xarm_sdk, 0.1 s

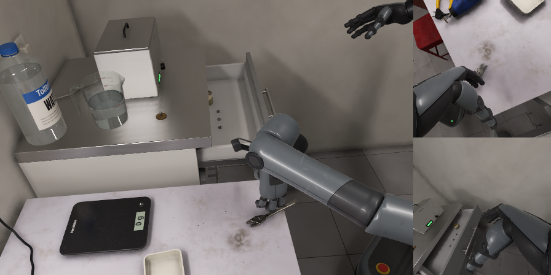R 462 -29 298, 46 70 -54, 75 -63 -18, 96, tips 17 -13 122, 29 106 124, 6 107 125, -18 107 121. L 444 492 66, 56 -39 -73, 58 -45 68, 82, tips 17 4 124, 28 -91 125, 6 -97 125, -17 -97 121. Camera 66 1024 768, 56 -53 -63, -73 -68 -8
right.set_servo_cartesian([461.6, -29.3, 298.0, -161.3, -55.4, 34.3])
right.set_gripper_position(850)
right.move_thumb(16.8, -12.7, 121.9)
right.move_index(29.1, 105.9, 123.5)
right.move_middle(5.6, 107.0, 124.6)
right.move_ring(-18.0, 106.8, 121.1)
left.set_servo_cartesian([443.9, 492.5, 66.4, 137.1, -1.4, 53.8])
left.set_gripper_position(727)
left.move_thumb(16.8, 4.4, 123.7)
left.move_index(27.6, -91.0, 125.0)
left.move_middle(5.6, -97.4, 124.7)
left.move_ring(-17.1, -96.7, 121.3)

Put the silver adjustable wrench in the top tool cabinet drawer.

right.set_servo_cartesian([461.0, -29.6, 298.2, -161.3, -55.4, 34.3])
left.set_servo_cartesian([411.0, 480.5, 63.3, 133.4, -1.3, 59.5])
left.set_gripper_position(585)
left.move_thumb(16.9, -2.6, 123.6)
left.move_index(26.6, -80.8, 125.0)
left.move_middle(5.6, -86.3, 124.8)
left.move_ring(-16.1, -85.8, 121.3)
